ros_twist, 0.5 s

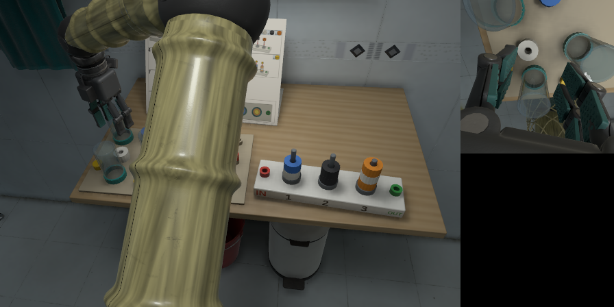R 683 236 148, 0 -1 -100, -16 -99 1, 58. Base. Camera 159 -322 722, 63 29 -72, 36 -93 -6

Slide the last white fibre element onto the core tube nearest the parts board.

twist: {linear: {x: -0.003, y: 0.024, z: -0.147}, angular: {x: 0.01, y: 0.00, z: 0.06}}
gripper: {position: 0.058}
cmd_vel: {linear: {x: 0.000, y: 0.000}, angular: {z: 0.000}}
